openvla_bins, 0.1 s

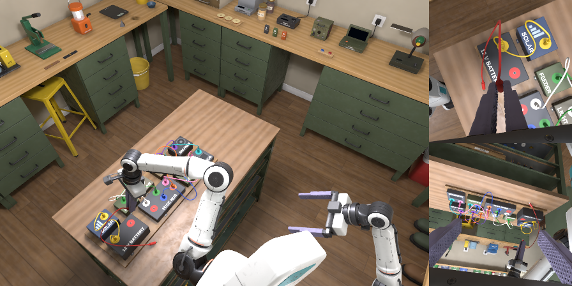R 290 241 1029, -73 13 68, -41 70 -58, 128. L -329 251 1165, -20 75 64, -64 -59 49, 11. Base. Camera 1325, 1 -63 -77

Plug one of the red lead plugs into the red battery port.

128 128 128 128 128 128 255 121 133 142 115 116 137 0 128 128 128
